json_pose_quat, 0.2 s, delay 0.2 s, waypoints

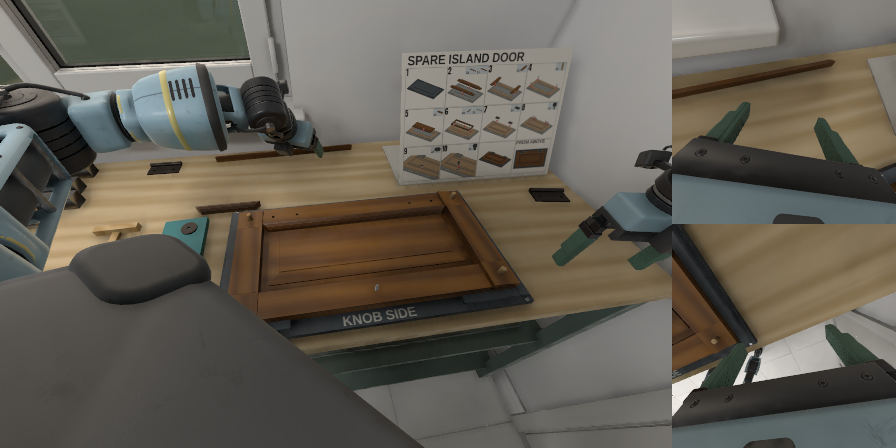R 619 -178 99, 0 0 -100, 51 -86 0, 110. L 618 443 78, 59 18 -79, 29 -96 0, 90. Base. Head 34 49. Camera 194 44 440, 55 37 -75, 57 -82 0
{"right": {"position": [0.619, -0.178, 0.099], "rotation": [0.002, 0.964, 0.265, 0.001], "gripper": 0.110}, "left": {"position": [0.618, 0.443, 0.078], "rotation": [0.049, -0.934, -0.141, -0.324], "gripper": 0.090}, "base": [0.000, 0.000, 0.000], "head": [0.601, 0.849]}

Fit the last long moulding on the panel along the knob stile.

{"right": {"position": [0.620, -0.178, 0.099], "rotation": [-0.001, 0.964, 0.265, 0.001]}, "left": {"position": [0.649, 0.530, 0.058], "rotation": [0.160, -0.833, -0.318, -0.422]}, "base": [0.000, 0.000, 0.001]}
